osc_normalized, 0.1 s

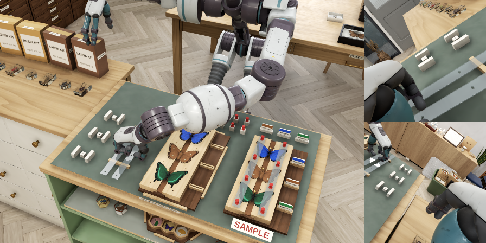R 540 -428 233, 0 0 -100, 100 0 0, 119, tips 21 -14 152, 30 130 154, 6 130 155. L 924 -111 21, -1 -4 -100, 1 100 -4, 7, tips 24 -38 133, 26 -76 135, 9 -54 88. Base. Camera 1681 393 988, -69 -28 -67, -38 93 0

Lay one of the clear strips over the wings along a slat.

[0.000, 0.000, 0.000, 0.000, 0.000, 0.000, -1.00, 0.000, 0.000, 0.000, 0.000, 0.000, 0.000, 0.000, 0.000, 0.000, -0.001, 0.011, 0.066, 0.000, 0.000, 0.000, 0.94, -0.003, -0.006, 0.000, 0.000, 0.000, 0.000, 0.000, 0.000, 0.000, 0.000, 0.000, 0.000]
